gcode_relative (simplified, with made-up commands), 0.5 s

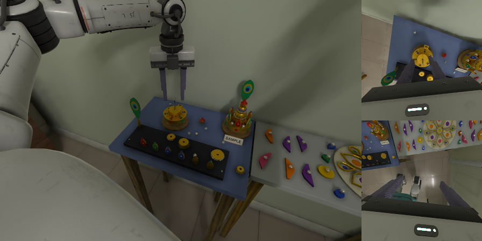R 404 -175 362, 0 0 -100, 0 -100 0, 128. L 503 375 104, 1 0 -100, 67 -74 0, 49. Base. Head 38 43. Camera 135 51 437, 58 46 -68, 62 -78 0

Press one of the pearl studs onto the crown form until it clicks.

T2 G91 G1 X48.2 Y61.9 Z-46.6 A2.8 B-2.8 C-2.7 S19.2
